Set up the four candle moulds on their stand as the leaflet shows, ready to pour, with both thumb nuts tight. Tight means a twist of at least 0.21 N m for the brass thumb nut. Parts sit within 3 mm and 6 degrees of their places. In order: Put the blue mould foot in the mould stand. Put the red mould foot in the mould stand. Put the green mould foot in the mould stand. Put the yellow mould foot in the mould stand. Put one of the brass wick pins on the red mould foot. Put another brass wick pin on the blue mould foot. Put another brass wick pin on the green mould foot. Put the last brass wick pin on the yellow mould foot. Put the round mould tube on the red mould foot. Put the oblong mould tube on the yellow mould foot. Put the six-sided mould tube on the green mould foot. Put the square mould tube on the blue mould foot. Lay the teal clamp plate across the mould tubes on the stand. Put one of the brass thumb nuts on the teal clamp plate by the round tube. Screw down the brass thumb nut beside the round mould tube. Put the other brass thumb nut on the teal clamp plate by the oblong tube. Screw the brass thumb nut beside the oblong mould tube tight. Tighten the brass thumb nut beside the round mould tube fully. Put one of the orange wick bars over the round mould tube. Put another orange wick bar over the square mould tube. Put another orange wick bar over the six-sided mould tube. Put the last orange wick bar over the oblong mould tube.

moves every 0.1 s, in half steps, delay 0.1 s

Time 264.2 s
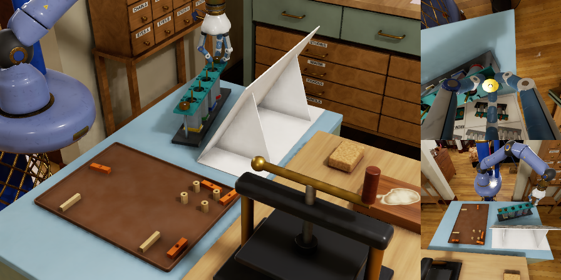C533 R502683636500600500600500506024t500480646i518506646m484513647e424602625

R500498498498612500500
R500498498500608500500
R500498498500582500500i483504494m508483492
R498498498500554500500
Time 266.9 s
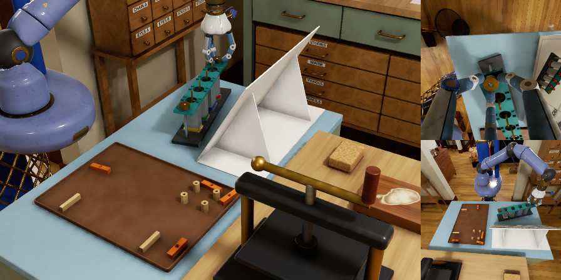C533 R502683635500600500538501408027t500479647i519511647m481511647e422605630

R500502500498530500500t500512492i481489488m517490489
R500500500500532500500t500519488i473485481m523486483
R500498500500532500500t500513493i480491489m516490490
R500498500500534500500i479491489m515489490
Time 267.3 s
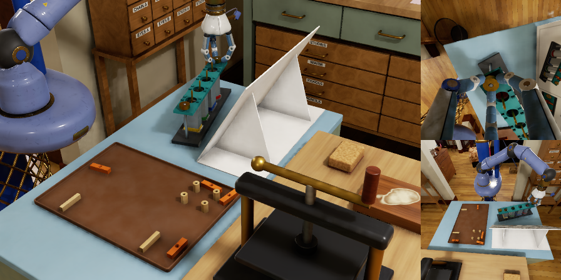C533 R502683635500600500517500401023t500480645i518508646m485511645e422607632

R500496500500534500500t500515492i476491486m517486488
R500496500500532500500t500517491i473490484m519483486
R500498500500532500500t500519490i471491482m520481484
R500496500500532498500i470492482m519480484
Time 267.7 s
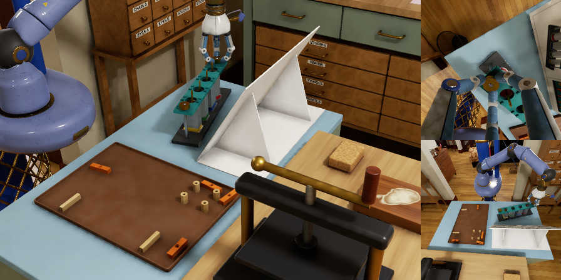C533 R502683635500600500493500400023t500481645i519505645m486513645e422607633

R500496500500526498500i470493482m518478484
R500496500500518500500i470494482
R500496500500514500500m517477484
R500496498500512500500i469495482
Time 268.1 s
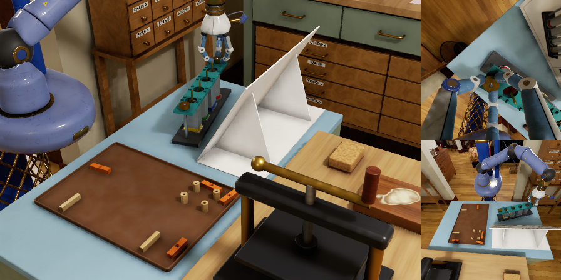C533 R502683635500600501477500403023t500481645i519505645m486513645e422607633

R498496500498512500500
R500496500498512500500i469496482m517476484
R498496500500512500500
R498498500500498500500
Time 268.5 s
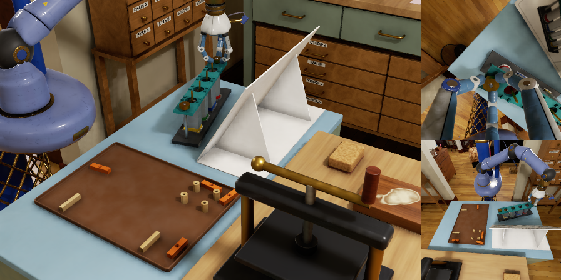C533 R502683635500600500469500405023t500481645i518507645m485512645e422608634

Rt501519490m517476484
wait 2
Rt501519490i470495483m518476484
Rt501514493i477492487m517484488
Rt500505498i491499497m505494497
Rt500499500i501500500m500501500
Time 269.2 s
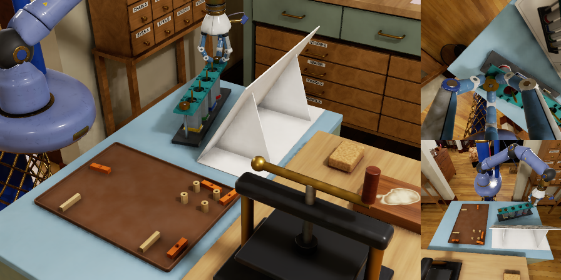C533 R502683635500600500472500404023t500480645i518507645m484511645e422608633

Rt500499500i501501500m499500500
Rt500498500m498500500
Rt500498500i500502500m498500500
Rt500498500m498501500
Rt500499500i500502499
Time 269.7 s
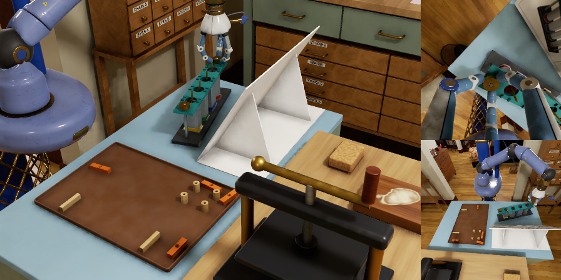C533 R502683635500600500471500404030t500476645i521510646m481513646e421608633

Rm499500500
Rt500501500
R500498498
R500482498i500499500
R497462494t500499500i501500501m498501500
R482444478498494502500i501501501
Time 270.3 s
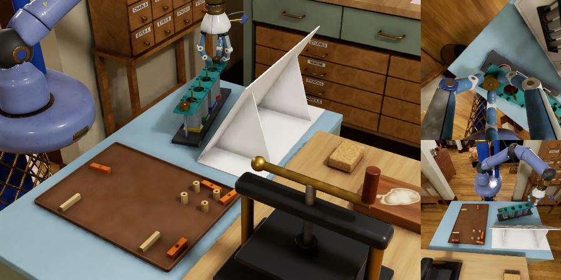C533 R502680635500600500471500404030t500477645i521510645m481513646e421606633

R466438460496488502500t500500501i499502501m500498501
R448456438494484503500t500502501i496500501m502497501
R438484423491482505500
R434504417491480507500t500504500i496498500m504497500e458458494
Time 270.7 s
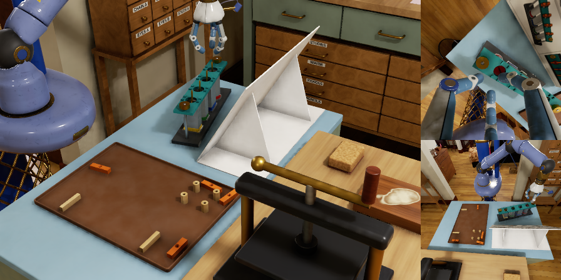C533 R494670625499600497480497402029t500478646i520511647m480511647e413595630

R432512417491478507500t500504500i495497500m505497500e463462492
R432514417491478507500t500504500e465464486
R432514415491480507500t500504500i496498500m505498500e470466483
R432516415491480509500t500504500i495497500m505497500
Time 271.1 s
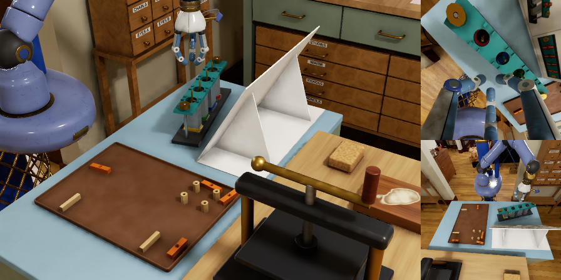C533 R480673607496600491495491401019t500482646i515509647m485508647e405586627

R432516417491478509500t500504500i495497500m505497500
R432514417491478509500t500504501i495497500m504497500
R432514417491478509500t500504501
R432514417493480509500t500502499i496498498m505498498
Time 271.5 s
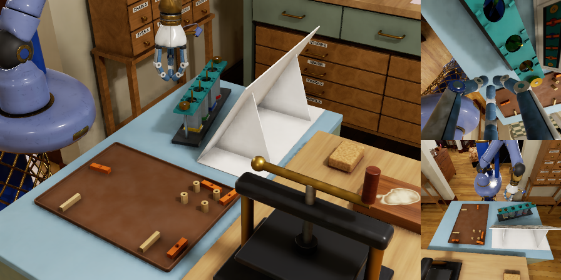C533 R466676590493599485511486402007t500487647i510505647m490505647e399579621

R432514417493480509500t500508495i489494493m512494493
R432514417493480509500t500501500i500501500m500501500e484482476
R432516417493478509500i502501501m498501501
R434516417491478509500
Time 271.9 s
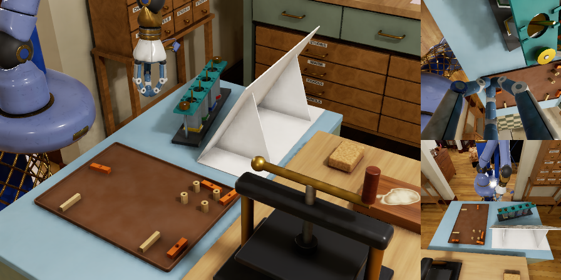C533 R451679572490597480527483405001t500490646i507504646m493504646e395575615

R434514415491480509500
R432514417493480511500
R432514417493480511500
R434514417493480511500
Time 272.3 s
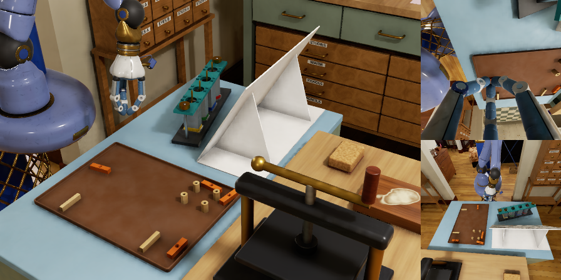C533 R437682554487595473542481411003t500490647i508504646m492504646e394572607

R436518419493480511500
R441534426495482510500
R450552439495486508500
R470564463495492506500
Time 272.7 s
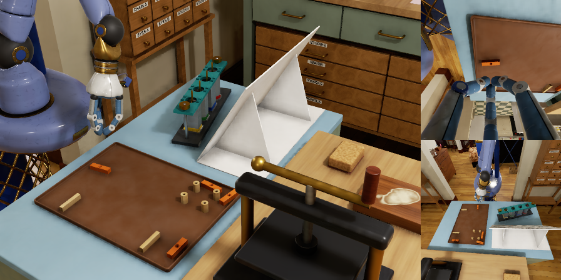C533 R426687539484594469553481418003t500490647i508504646m492504646e396571602

R489566485
R498552496
R498534500
R498518500
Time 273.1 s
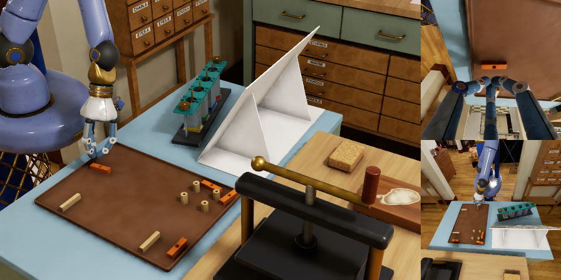C533 R422700534483592466557481420003t500490647i508504646m492504646e409577600

R500506500
hold
hold
hold
hold
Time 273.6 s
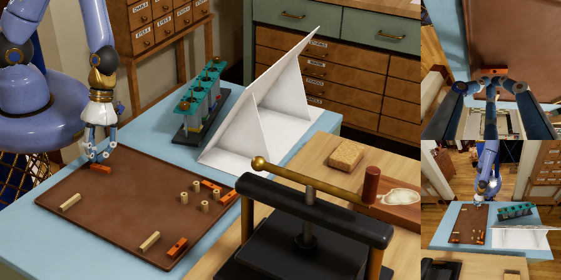C533 R422702534483593466557481420003t500490647i508504646m492504646e410578599

hold
R502502500
R504504498500498500500
R504506496
R504508496500498498500
R504510498
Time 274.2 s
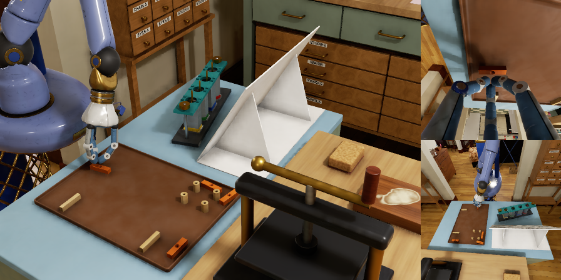C533 R423703534484593466557481420003t500490647i508504646m492504646e411579599

R504510500
R502510500
R500510500
R500510500
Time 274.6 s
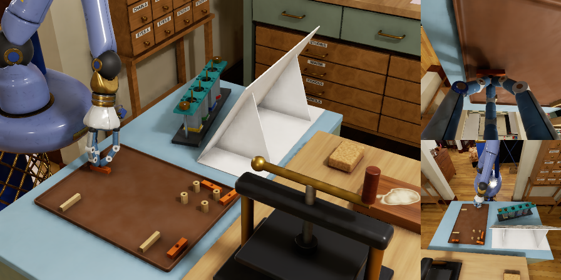C533 R423706534484593466558481421003t500490647i508504646m492504646e414580598

R500510500
R500498498
R500496498i500500501
hold
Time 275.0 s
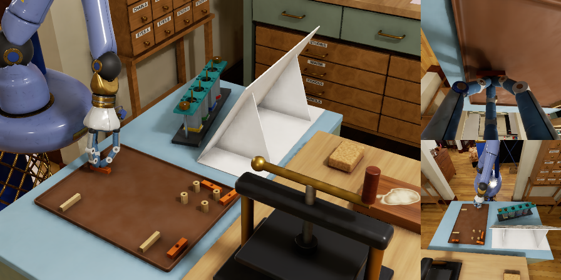C533 R423706534484593466558481421003t500490647i508505646m492505646e414580597

hold
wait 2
R509500491
R520500482
R522500480
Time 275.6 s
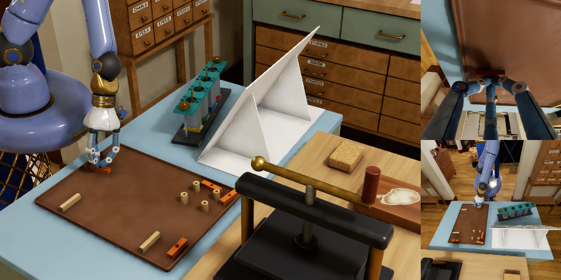C533 R425706533484593466558481421003t500490647i508505647m492505646e415581596

R518500484
R511500491
hold
hold
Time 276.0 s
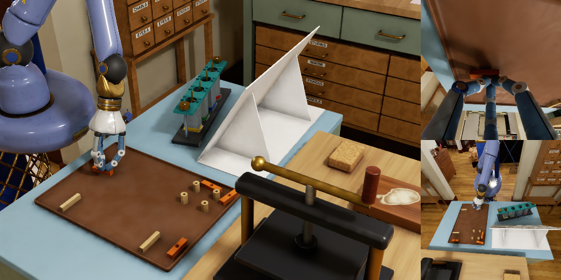C533 R428706530484593466558481421003t500490647i508505647m492505646e416582595

hold
R500482500i501500500
R498464498t500498500i503502500m497502501
R495446493491500505500t500492500i508504500m493504501
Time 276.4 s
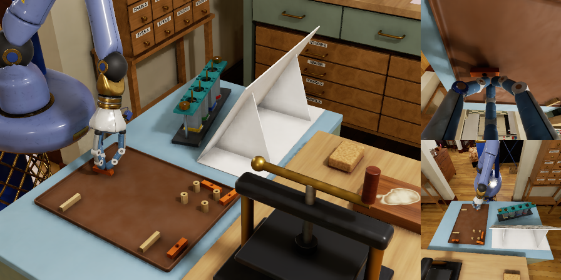C533 R428702530485593466558481421004t500490647i509505647m491505646e413580596

R489442489483500510500t500487500i512507500m488507500
R489476491481500510500t500484500i515508500m485509500
R491516493485500507500t500483500i516509500m484509500
R496532496491500505500t500482500i516509500m484510500
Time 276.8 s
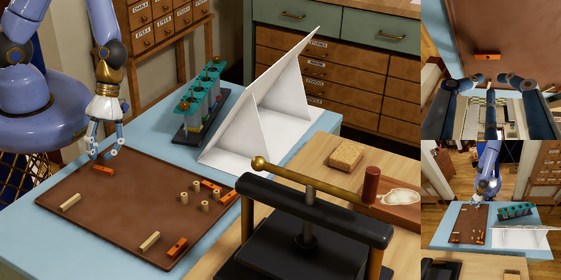C533 R425697528479588456559476423039t500472647i524513647m476514647e414582604

R498528498t500482500i516510500m484509500
R498516500t500487500i512507500m488507500
hold
hold
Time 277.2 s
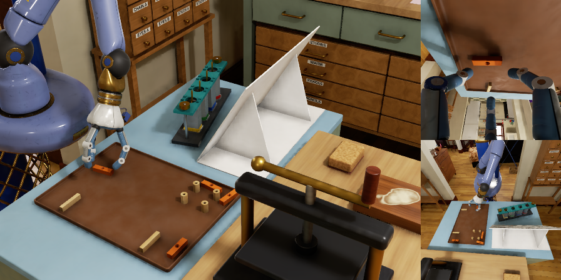C533 R425701527478587455559475423075t500454647i539523647m461523647e417585605

R500500500
hold
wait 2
R496514504
R491528505
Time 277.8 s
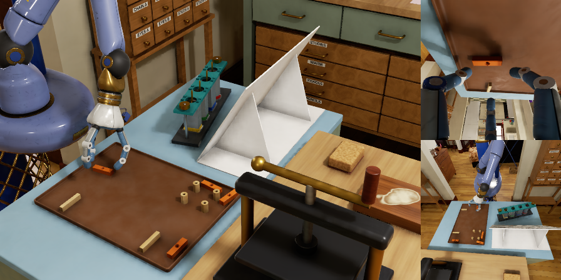C533 R425701528478587455559475423077t500453647i540523647m460523647e417585605

R491530505
R496524504500500498500
R500514500
R500506500
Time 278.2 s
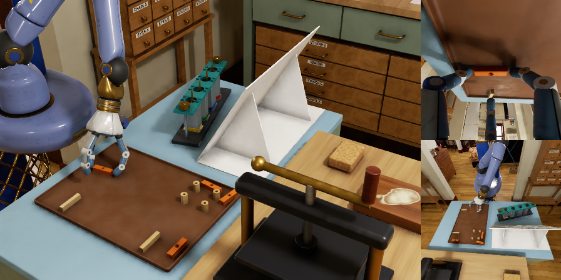C533 R424707529479587455559475423076t500454647i540523647m460523647e421588604

Rt500499500i501500500
Rt500505500i495497500m505497500
Rt500510500i491494500m509495500
Rt500505499i495496499m505497499
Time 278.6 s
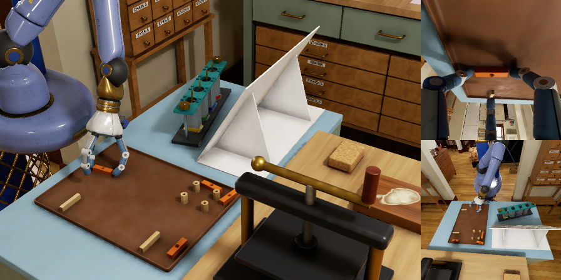C533 R424707529479587455559475423068t500458647i536521647m464521647e421588604

Rt500509498i489493497m511494497
R502490498t500511497i486491496m513492496
R502472500
R505450507t500513498i488489497m508495498
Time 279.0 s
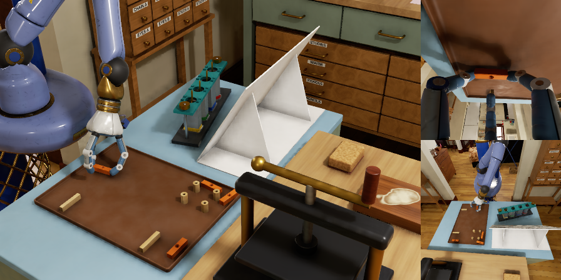C533 R424705528479587455559475423052t500462646i530522646m477513643e419587605

R512426517i491487497
R527420535i492486497
R543430555500498502500t500510498i492485497m500500501
R555448568t500508498i495487497m497502501
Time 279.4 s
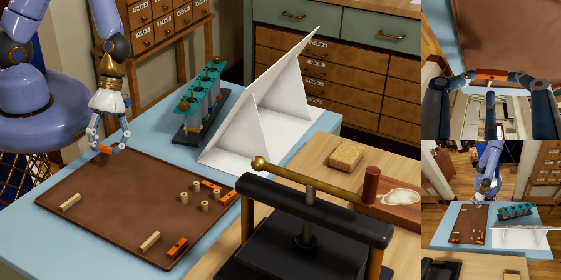C533 R429690536480587455560475424049t500463646i530522646m480511643e406579611

R562464577500498500500t500506499i497489499m494504502
R566472579500496500500t500505499i499491499m493504502
R566474581t500505499
R566474581500496502500t500507498i494490498m499500500
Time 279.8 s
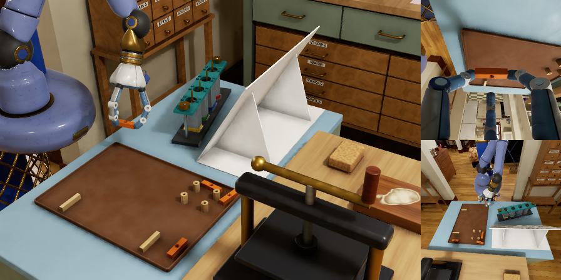C533 R443683552481587455561475425056t500462647i534520647m474515645e402580619

R566474581t500510497i489488496m505497498e499518534
R566476581500496500500t500512497i486488495m507496497e503520532
R564476581m506497498e507520529
R564474581502498500500i487487496e511520525
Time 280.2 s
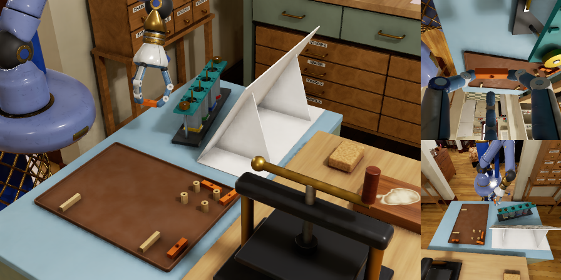C533 R457677570482587454564474427050t500463646i532521646m479512643e402584626

R566474581502496500500i489486496m501500500
R566474581t500510498i491487497m499501501
R564476581500496500500t500508498i493488497m497502501
R564476581i494488498m496502502
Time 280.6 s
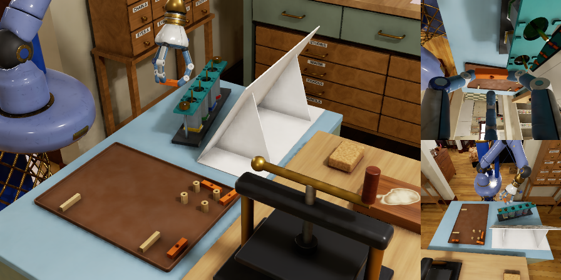C533 R471671587483587453566475429050t500462646i532521646m479512643e406589630

R566476581502496498500t500507498i495489498m496502501
R566474579m498501501
R566474579500496500500t500509498i492489497m501500500
R566474579500496500500t500512497i489487496m504498498
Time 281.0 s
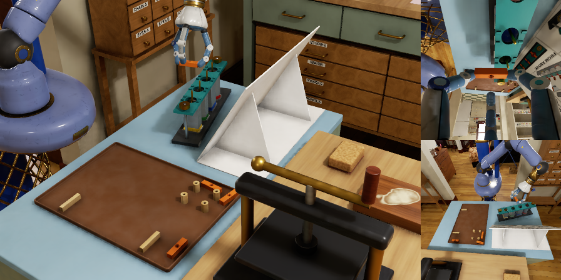C533 R484666604484587453567475430053t500462646i533520646m476514644e414598632

R566476579i488487496m505497498
R556494566502498498500
R538522544m501499500
R520538524502498500500t500511498i490487497m499501501
